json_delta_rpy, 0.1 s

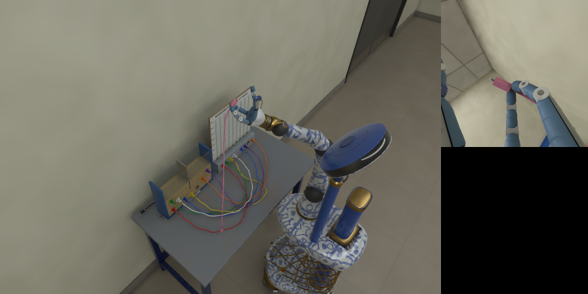R 379 343 953, 57 61 56, 38 41 -83, 72, tips 0 -113 126, 8 -1 147, -11 -1 147. Base. Camera -260 1108 1768, 47 -50 -72, -75 -66 -3

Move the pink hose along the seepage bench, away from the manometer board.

{"arm": {"grip": 0.41}, "base": {"forward": 1.1, "left": 15.9, "turn_left": 0.0}}
